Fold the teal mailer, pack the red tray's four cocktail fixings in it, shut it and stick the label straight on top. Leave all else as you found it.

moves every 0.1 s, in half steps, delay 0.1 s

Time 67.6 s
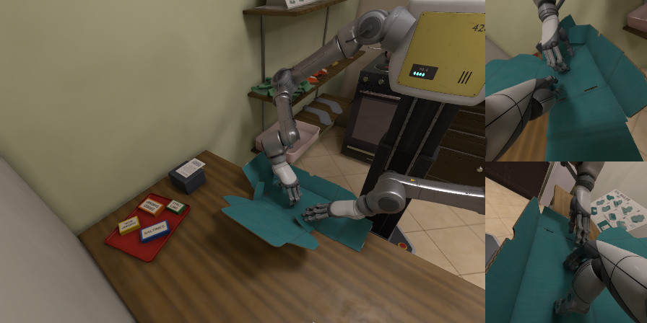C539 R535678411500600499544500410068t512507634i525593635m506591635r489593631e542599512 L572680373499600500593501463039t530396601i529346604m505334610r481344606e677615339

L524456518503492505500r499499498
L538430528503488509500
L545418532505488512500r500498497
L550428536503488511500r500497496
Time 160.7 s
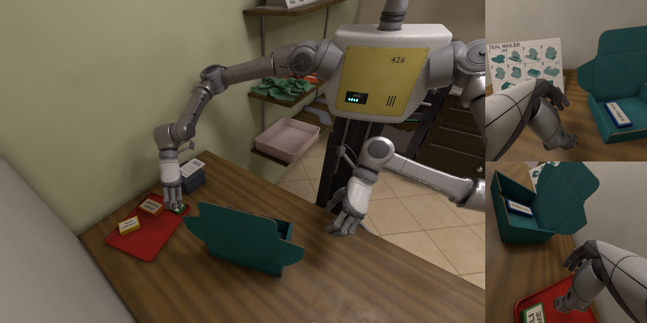C539 R423654391487598488515491402063t512511634i525591636m507590635r489591632e464584496 L553642353454588508518500598058t513486634i525412635m507412635r489412631e661615338

R399514537507566483500
R399514537506564485500
R404514534506560485500
R416514531506556487500
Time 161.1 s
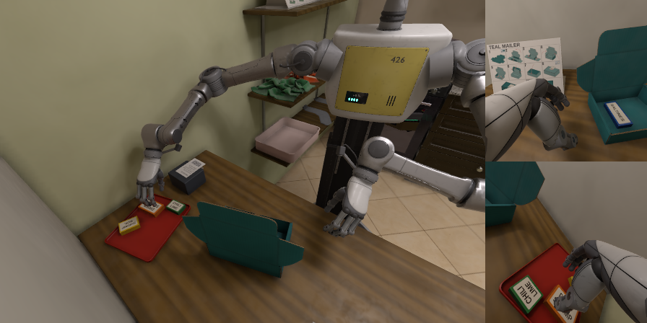C539 R402657399496600497470496405063t512511634i525591636m507590635r489591632e463586492 L553642353454588508518500598058t513486634i525412635m507412635r489412631e661615338

R439510522505542491500
R472502510
hold
R504498501501500502500
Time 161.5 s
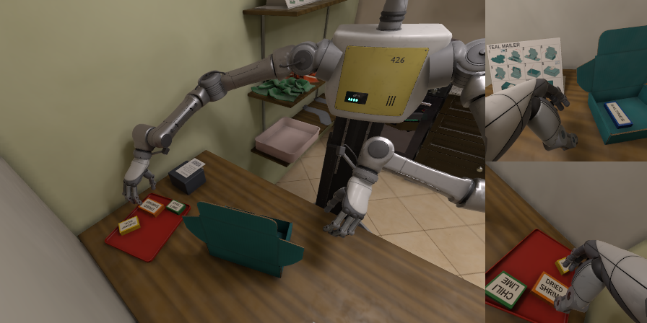C539 R394659402501600499453500412063t512511634i525591636m507590635r489591632e463588488 L553642353454588508518500598058t513486634i525412635m507412635r489412631e661615338

R504498501
R502516499r500501500
R500546494
R500570494
